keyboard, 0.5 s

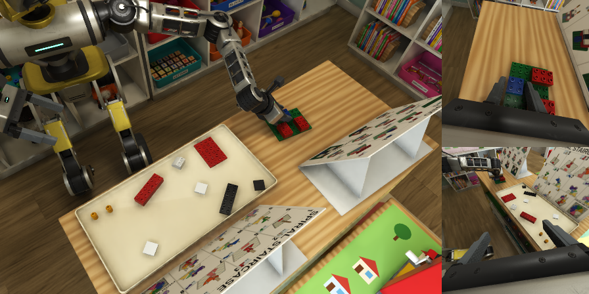R -376 663 496, 82 57 5, 19 -19 -96, 110. L 245 875 718, 65 69 32, 44 1 -90, 41. Camera 902, 3 83 55, 100 -4 0

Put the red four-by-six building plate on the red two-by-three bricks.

L> a5 r30 s2 e3 z37
